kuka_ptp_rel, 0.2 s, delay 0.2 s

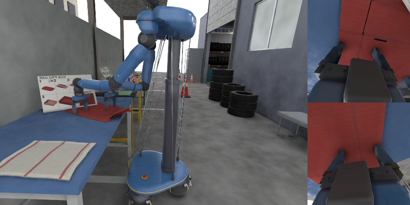R joints -26 1 106 0 -106 52, 402 -57 816, 0 1 -100, -44 -90 -1, 94. L joints -15 33 60 0 -92 -12, 608 75 815, 1 -1 -100, -44 -90 0, 93. Torso joints 682. Base. Camera 9 1307 1232, 1 -97 -26, -100 -2 3

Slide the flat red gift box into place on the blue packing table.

R: PTP_REL {A1 1.42, A2 -0.79, A3 0.87, A4 0.03, A5 -0.13, A6 -4.98}
R: GRIP(94.0)
L: PTP_REL {A1 -0.02, A2 -1.99, A3 3.29, A4 0.00, A5 -1.24, A6 3.33}
L: GRIP(93.7)
